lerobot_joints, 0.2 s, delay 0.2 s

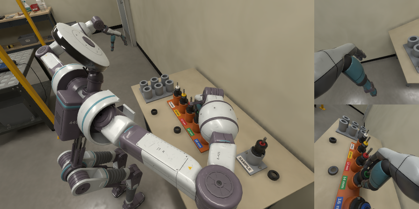R joints 144 85 -115 126 98 -51 -13, 567 -325 163, 0 -1 -100, 63 77 -1, 40, tips 19 25 153, 34 86 155, 9 85 155. L joints 97 96 -48 110 89 -70 16, 603 587 329, 0 0 -100, -100 0 0, 119, tips 22 14 152, 30 -130 154, 6 -130 154. Torso joints 386. Camera -47 -740 916, 44 59 -68, 74 -66 -10
{"right_j1.pos": 144.1, "right_j2.pos": 85.5, "right_j3.pos": -115.4, "right_j4.pos": 126.3, "right_j5.pos": 98.0, "right_j6.pos": -51.2, "right_j7.pos": -13.3, "right_grip.pos": 33, "right_thumb_x.pos": 19.2, "right_thumb_y.pos": 25.0, "right_thumb_z.pos": 153.0, "right_index_x.pos": 34.1, "right_index_y.pos": 85.6, "right_index_z.pos": 154.8, "right_middle_x.pos": 8.7, "right_middle_y.pos": 85.0, "right_middle_z.pos": 154.8, "left_j1.pos": 96.7, "left_j2.pos": 96.0, "left_j3.pos": -48.1, "left_j4.pos": 109.8, "left_j5.pos": 88.6, "left_j6.pos": -70.2, "left_j7.pos": 16.3, "left_grip.pos": 100, "left_thumb_x.pos": 21.6, "left_thumb_y.pos": 13.5, "left_thumb_z.pos": 151.9, "left_index_x.pos": 29.9, "left_index_y.pos": -129.7, "left_index_z.pos": 153.6, "left_middle_x.pos": 5.8, "left_middle_y.pos": -130.2, "left_middle_z.pos": 154.5, "t1.pos": 385.5}

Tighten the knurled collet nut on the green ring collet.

{"right_j1.pos": 142.0, "right_j2.pos": 86.8, "right_j3.pos": -113.1, "right_j4.pos": 135.7, "right_j5.pos": 67.5, "right_j6.pos": -57.0, "right_j7.pos": 37.6, "right_grip.pos": 21, "right_thumb_x.pos": 25.8, "right_thumb_y.pos": 57.0, "right_thumb_z.pos": 145.0, "right_index_x.pos": 31.9, "right_index_y.pos": 68.3, "right_index_z.pos": 150.5, "right_middle_x.pos": 8.0, "right_middle_y.pos": 69.1, "right_middle_z.pos": 149.3, "left_j1.pos": 96.7, "left_j2.pos": 96.1, "left_j3.pos": -48.1, "left_j4.pos": 109.8, "left_j5.pos": 88.6, "left_j6.pos": -70.1, "left_j7.pos": 16.2, "left_grip.pos": 100, "left_thumb_x.pos": 21.6, "left_thumb_y.pos": 13.5, "left_thumb_z.pos": 151.9, "left_index_x.pos": 29.9, "left_index_y.pos": -129.7, "left_index_z.pos": 153.6, "left_middle_x.pos": 5.8, "left_middle_y.pos": -130.2, "left_middle_z.pos": 154.5, "t1.pos": 385.6}
